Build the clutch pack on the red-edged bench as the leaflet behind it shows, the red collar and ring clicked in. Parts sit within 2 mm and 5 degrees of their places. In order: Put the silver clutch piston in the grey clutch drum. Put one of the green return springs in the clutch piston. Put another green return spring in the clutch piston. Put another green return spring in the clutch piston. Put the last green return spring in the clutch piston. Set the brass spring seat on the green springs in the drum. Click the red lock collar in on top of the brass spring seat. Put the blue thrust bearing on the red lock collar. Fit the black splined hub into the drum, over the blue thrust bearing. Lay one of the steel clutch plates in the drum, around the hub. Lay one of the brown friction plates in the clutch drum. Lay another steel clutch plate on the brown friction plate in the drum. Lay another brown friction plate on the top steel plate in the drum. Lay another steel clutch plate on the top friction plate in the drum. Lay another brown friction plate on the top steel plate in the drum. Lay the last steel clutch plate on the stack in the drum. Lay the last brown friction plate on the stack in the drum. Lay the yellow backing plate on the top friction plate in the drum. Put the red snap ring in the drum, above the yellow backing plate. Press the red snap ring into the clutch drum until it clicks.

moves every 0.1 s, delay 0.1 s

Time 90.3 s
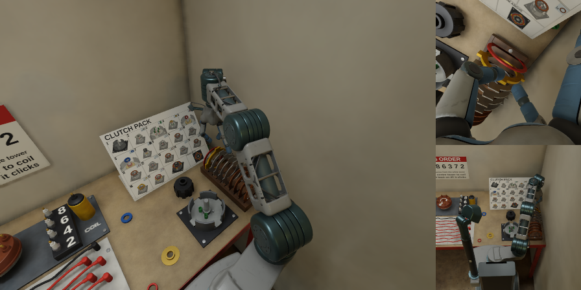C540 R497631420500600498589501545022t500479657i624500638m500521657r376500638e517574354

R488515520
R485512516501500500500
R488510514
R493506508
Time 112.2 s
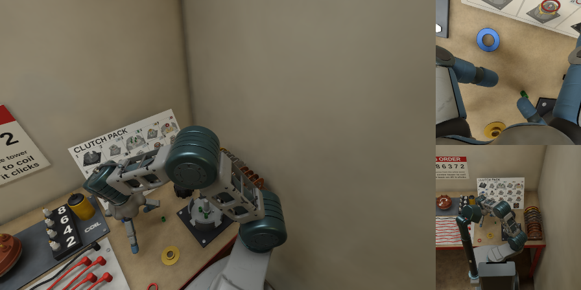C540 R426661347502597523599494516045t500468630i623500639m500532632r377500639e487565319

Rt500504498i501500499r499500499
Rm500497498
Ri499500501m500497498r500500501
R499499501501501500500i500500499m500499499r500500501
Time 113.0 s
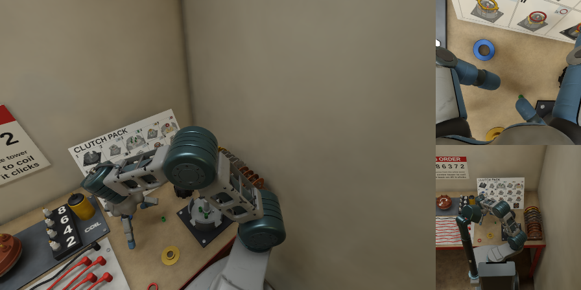C540 R425658351500595530599497510036t500473627i624500638m500528627r377500639e487565319

R492481527514510507500r499500499
R492481527514511507500
R492482528514511507500e489506497
R491484529515511506500e486509497
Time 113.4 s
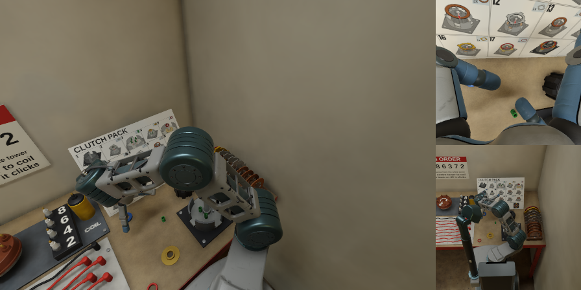C540 R421650363497588548600507495035t500473627i624500638m500528627r376500638e485565318

R492493527515510506500
R493503523513509506500
R495512515510507505500
R498517507506504503500
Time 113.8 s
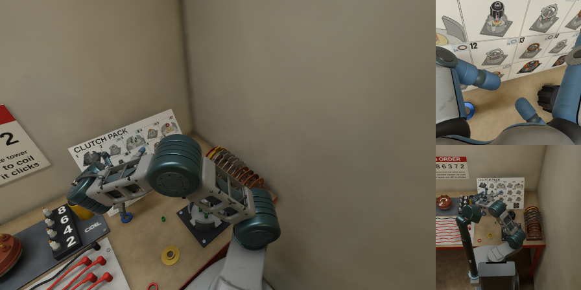C540 R418648374498577564597517483035t500473627i624500638m500527627r376500638e479569317

R499518502503501501500
R500516501
R500513500500500500500
R500510499
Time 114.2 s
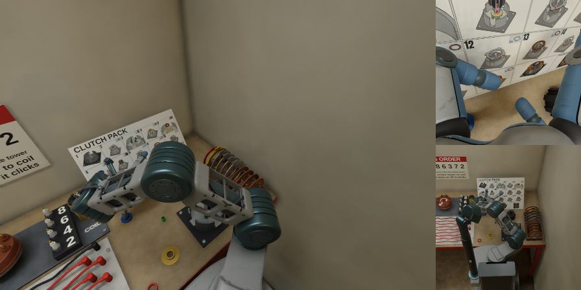C540 R418655375498574567596519481035t500473627i624500638m500527627r376500638e475573317

R500506499
hold
Rr501500501
Rr501500502
R502500500
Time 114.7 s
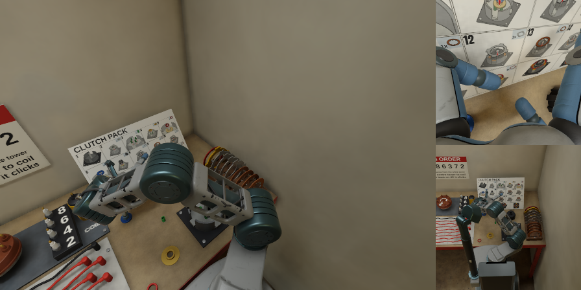C540 R418657375498574567596519481035t500473627i624500638m500527627r376500638e474574317

R511501501r500500501
R521501503500500499500
R528501504499500498500r499500499
R529501504r498500498
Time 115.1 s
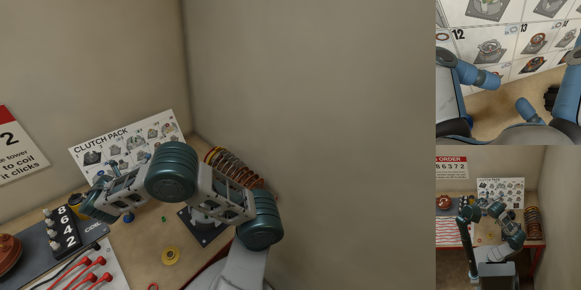C540 R422657376498575566596519481035t500473627i624500638m500527627r376500638e477572317

R529501503499499498500
R529501503498499498500
R527501503498500498500
R522501502
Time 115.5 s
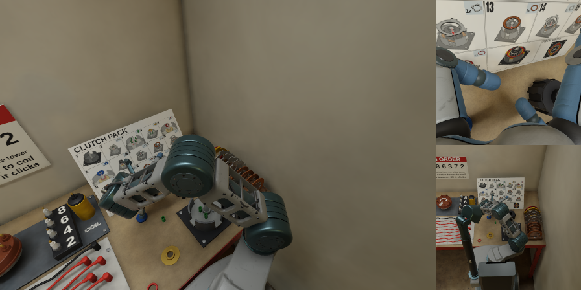C540 R435658377499576565597517482035t500473627i624500638m500527627r374500637e486568317

R513501501499500499500
hold
hold
Rr502500502
